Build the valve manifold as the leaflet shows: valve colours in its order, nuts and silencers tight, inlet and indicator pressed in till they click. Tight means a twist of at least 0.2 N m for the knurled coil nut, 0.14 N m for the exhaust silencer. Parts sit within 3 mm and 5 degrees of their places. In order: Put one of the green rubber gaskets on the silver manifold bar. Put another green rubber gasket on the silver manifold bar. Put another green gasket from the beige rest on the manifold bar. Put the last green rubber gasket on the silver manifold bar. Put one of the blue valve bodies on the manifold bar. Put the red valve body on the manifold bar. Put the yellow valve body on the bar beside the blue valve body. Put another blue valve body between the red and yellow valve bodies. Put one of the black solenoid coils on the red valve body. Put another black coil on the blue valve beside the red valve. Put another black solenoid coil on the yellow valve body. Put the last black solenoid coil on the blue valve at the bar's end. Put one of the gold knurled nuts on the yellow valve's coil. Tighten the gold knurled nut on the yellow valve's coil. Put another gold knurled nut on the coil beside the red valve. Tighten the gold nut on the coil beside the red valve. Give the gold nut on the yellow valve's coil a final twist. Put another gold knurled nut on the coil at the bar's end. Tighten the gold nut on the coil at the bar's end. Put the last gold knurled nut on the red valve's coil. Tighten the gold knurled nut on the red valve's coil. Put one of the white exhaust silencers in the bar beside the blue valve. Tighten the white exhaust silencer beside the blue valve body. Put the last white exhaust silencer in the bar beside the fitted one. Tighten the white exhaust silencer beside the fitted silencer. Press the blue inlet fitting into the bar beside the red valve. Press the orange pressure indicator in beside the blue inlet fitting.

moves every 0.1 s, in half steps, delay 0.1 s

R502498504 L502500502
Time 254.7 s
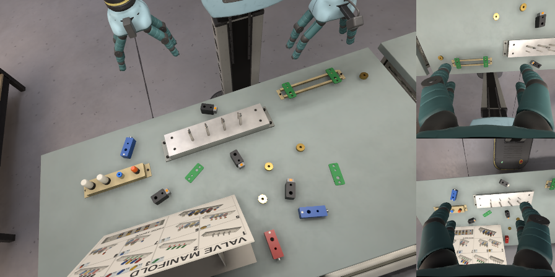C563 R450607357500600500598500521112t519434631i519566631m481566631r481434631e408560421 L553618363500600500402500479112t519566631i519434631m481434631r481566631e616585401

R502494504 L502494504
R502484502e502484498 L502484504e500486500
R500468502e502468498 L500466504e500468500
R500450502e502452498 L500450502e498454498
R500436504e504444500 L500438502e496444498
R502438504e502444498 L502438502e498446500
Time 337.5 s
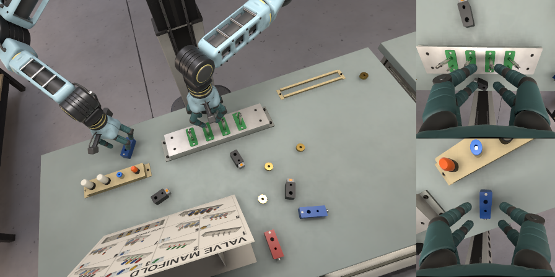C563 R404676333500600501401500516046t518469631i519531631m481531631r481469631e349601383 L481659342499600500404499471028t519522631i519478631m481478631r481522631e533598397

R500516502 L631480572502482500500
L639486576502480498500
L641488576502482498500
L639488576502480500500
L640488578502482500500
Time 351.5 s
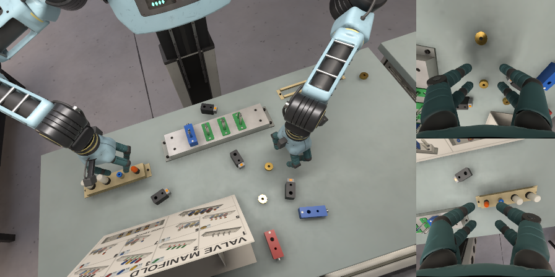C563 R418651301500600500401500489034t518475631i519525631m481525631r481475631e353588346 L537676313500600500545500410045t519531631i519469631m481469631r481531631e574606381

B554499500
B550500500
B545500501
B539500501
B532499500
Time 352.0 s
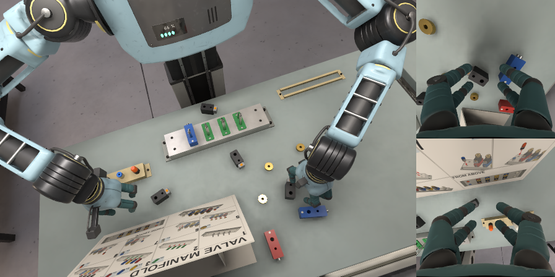C563 R426651276500600500401500489034t518475631i519525631m481525631r481475631e361588320 L545676288500600500545501411045t519531631i519469631m481469631r481531631e582606355

B525499500
B517500500
B509500500
hold
hold
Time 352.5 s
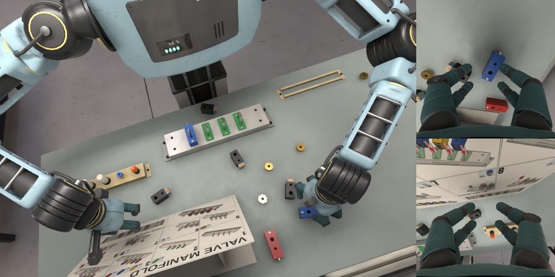C563 R428651266500600500401500489034t518475631i519525631m481525631r481475631e364587309 L547676279500600500545501411045t519531631i519469631m481469631r481531631e585606344

hold
L500500500
hold
hold
hold
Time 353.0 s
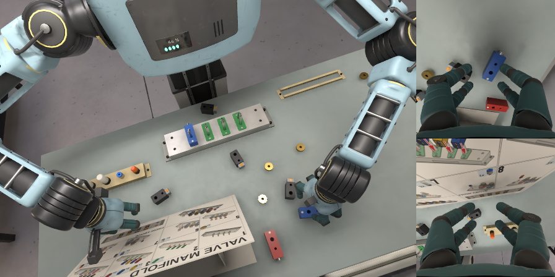C563 R428651267500600500401500489034t518475631i519525631m481525631r481475631e364588308 L547676279500600500545500411045t519531631i519469631m481469631r481531631e585606344

hold
L488500495500482500500
L473502481500462500500
L450506462500430500500
L434508449500404500500
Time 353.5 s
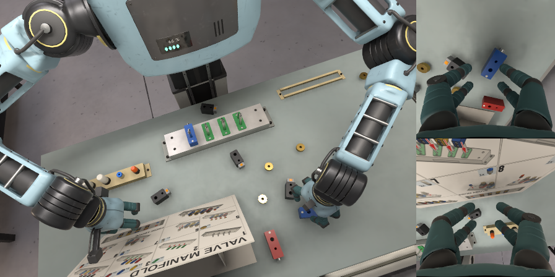C563 R428651267500600500401500489034t518475631i519525631m481525631r481475631e364588308 L545676278500600500552501415045t519531631i519469631m481469631r481531631e583607343

L421510439498386500500
L415510438498378500500
L415510438498378500500
L417510442498382500500
L432508451498402498500
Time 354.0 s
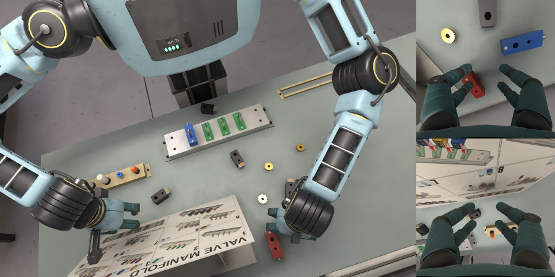C563 R428651267500600500401500489034t518475631i519525631m481525631r481475631e364588308 L528678264500600501599501486045t519531631i519469631m481469631r481531631e567612331

L448504464498426498500
L471502479498456500500
hold
hold
hold
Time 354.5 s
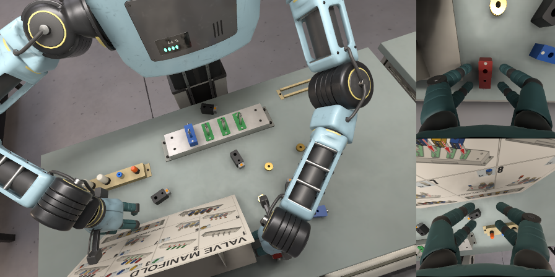C563 R428651267500600500401500489034t518475631i519525631m481525631r481475631e364588308 L519680257500600501596500529045t519531631i519469631m481469631r481531631e554613325

hold
hold
hold
L502498502
L504498502
hold
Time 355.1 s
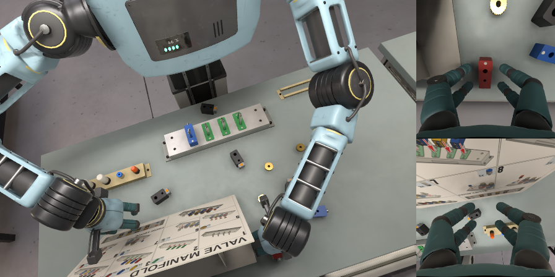C563 R428651267500600500401500489034t518475631i519525631m481525631r481475631e364588308 L519680257500600500596500528045t519531631i519469631m481469631r481531631e554613325

hold
hold
L500504500498502498500
L500510496498506498500
L500520496
L502526498
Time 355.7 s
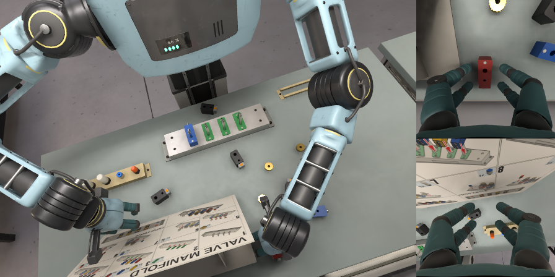C563 R428651267500600500401500489034t518475631i519525631m481525631r481475631e364588308 L519681257501600499596500527045t519531631i519469631m481469631r481531631e554613325

L500530500
L502528502
L502522502
L500516504
hold
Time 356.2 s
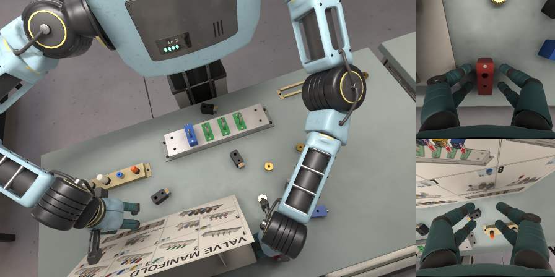C563 R428651267500600500401500489034t518475631i519525631m481525631r481475631e364588308 L519687256501600500597499526045t519531631i519469631m481469631r481531631e551614324

hold
hold
hold
Lt500488500i500512500m500512500r500488500
hold
Lt500488500i500512500m500512500r500488500
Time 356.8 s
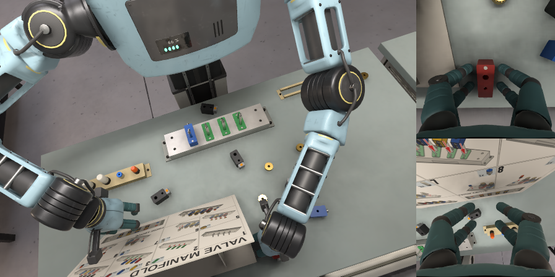C563 R428651267500600500401500489034t518475631i519525631m481525631r481475631e364588308 L519687256501600499597500526034t519525631i519474631m481474631r481526631e550614324

Lt500497499i500504499m500504499r500496499
Lt500495498i500508497m500508497r500492497
L502500502t500491497i500515495m500514495r500486495
L502494502t500490496i500516494m500515494r500485494
L502486502
L502470510500506500500m500514495
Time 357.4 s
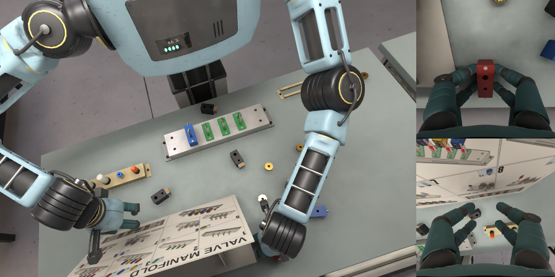C563 R428651267500600500401500489034t518475631i519525631m481525631r481475631e364588308 L519687256501600499597500526023t519519630i519480631m481480630r481519630e550614324

L505452522500520500500t500491497r500486495
L512438544500544500500
L519432569500574500500
L522434591502596500500
L519440603502612500500
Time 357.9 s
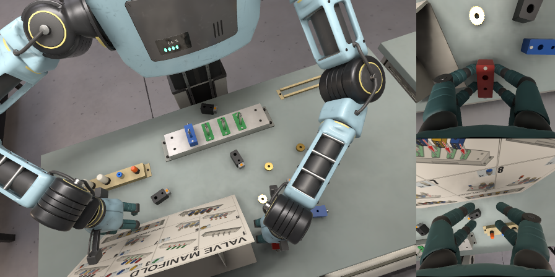C563 R428651267500600500401500489034t518475631i519525631m481525631r481475631e364588308 L521676263501600498600499498023t519519630i519480631m481480630r481519630e560613328

L499452604504618500500
L470468599504620500500
L440480593504620500500
L420490588502620500500
L408496586502620500500
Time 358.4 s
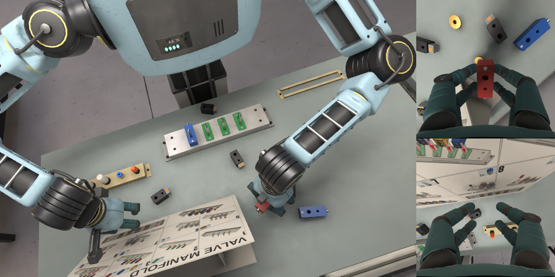C563 R428651267500600500401500489034t518475631i519525631m481525631r481475631e364588308 L517668284500600499564499423023t519519630i519480631m481480630r481519630e574610335

L404500586502620500500
L404500584502618500500
L406498582502616500500
L417498574502604500500
L435498559500582500500
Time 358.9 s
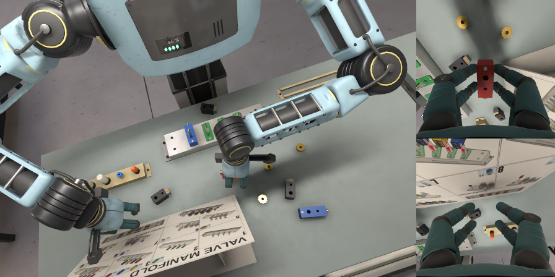C563 R428651267500600500401500489034t518475631i519525631m481525631r481475631e364588308 L496668301500600500482500402023t519519630i519480631m481480630r481519630e569610331

L458498540500554500500
L479498521
hold
hold
hold
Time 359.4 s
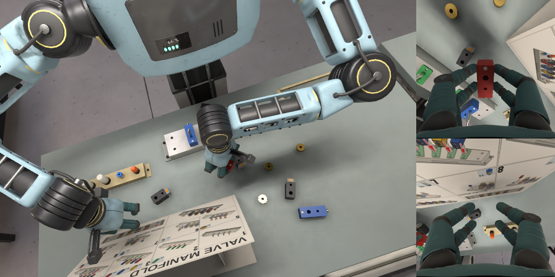C563 R428651267500600500401500489034t518475631i519525631m481525631r481475631e364588308 L489668308500600500452500412023t519519630i519480631m481480630r481519630e563610327

hold
B498504500
B493514500
B486528500
B480541500
B477549501
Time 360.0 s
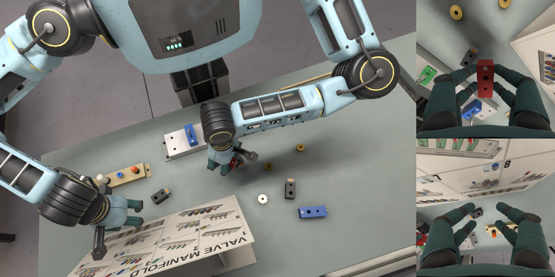C563 R431652270501600500401501489034t518475631i519525631m481525631r481475631e369588312 L492668311501600500452501412023t519519630i519480631m481480630r481519630e568610331

B476551501
B478547500
B483536500
B490521500
hold
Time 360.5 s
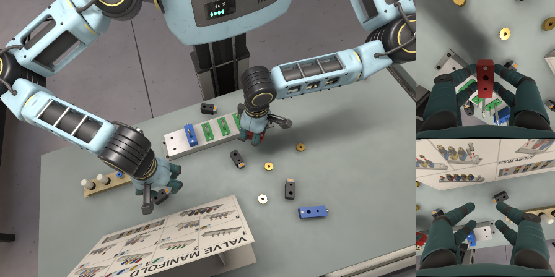C563 R453650289499600499401499489034t518475631i519525631m481525631r481475631e388588330 L514668330500600500453499412023t519519630i519480631m481480630r481519630e587610349

hold
L494500498
hold
hold
hold
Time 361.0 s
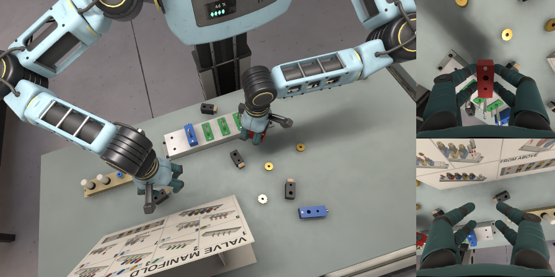C563 R453651289500600500401500488034t518475631i519525631m481525631r481475631e389588331 L514668330500600500453500412023t519519630i519480631m481480630r481519630e588610350

hold
hold
hold
hold
hold
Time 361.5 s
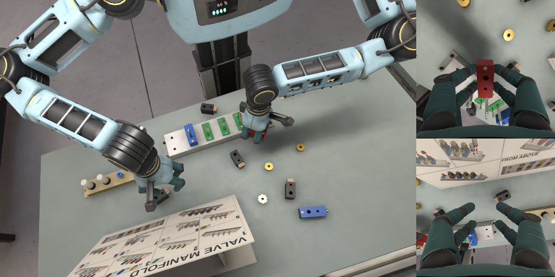C563 R453651290500600500401500488034t518475631i519525631m481525631r481475631e389588331 L514668331500600500453500412023t519519630i519480631m481480630r481519630e588610350

hold
L497484512500510500500
L489466521500522500500
L480436535500542500500
L472416549500558500500
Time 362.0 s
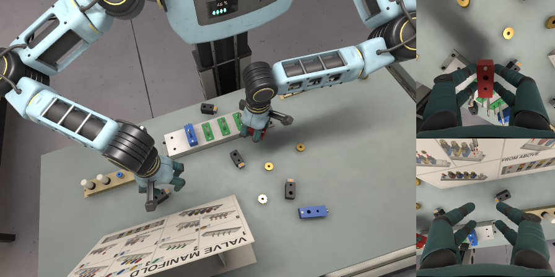C563 R454651290500600500401500488034t518475631i519525631m481525631r481475631e389588331 L514666332500600500449500414023t519519630i519480631m481480630r481519630e588609349

L467414560500572500500
L465430564500576500500
L467474560500576500500
L470518553500570500500
L478542541502554500500
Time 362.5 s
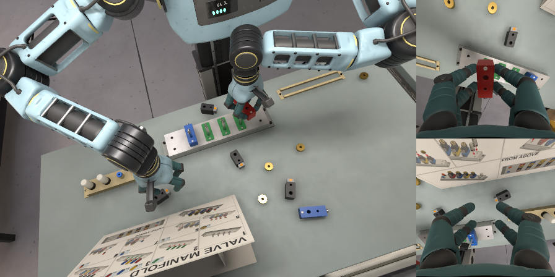C563 R453651290500600500401500488034t518475631i519525631m481525631r481475631e389588331 L507652343500600499414499448023t519519630i519480631m481480630r481519630e583603343

L487544527502536500500
L495528516
hold
hold
hold
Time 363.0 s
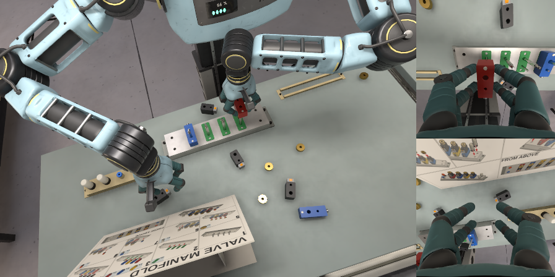C563 R453651290500600500401500488034t518475631i519525631m481525631r481475631e389588331 L504659348500600500404500473023t519519630i519480631m481480630r481519630e580605343

hold
L500500500
L498504498
L498508496
L500512498
L500512500
